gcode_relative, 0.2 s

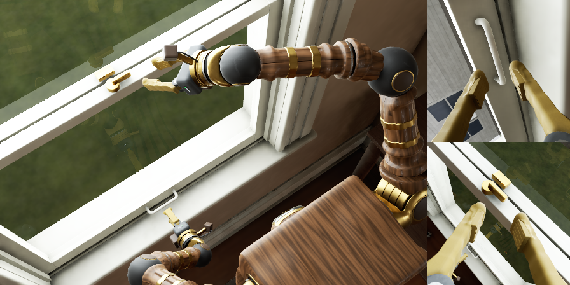R 506 103 1652, 67 51 -55, 61 -79 0, 34. L 468 184 867, 88 1 -48, -48 0 -88, 29. Camera -24 294 2536, 35 -21 -91, -56 -83 -3

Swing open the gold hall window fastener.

T1 G91 G1 X23.7 Y15.2 Z-17.4 A0.0 B0.0 C4.1 S34.1
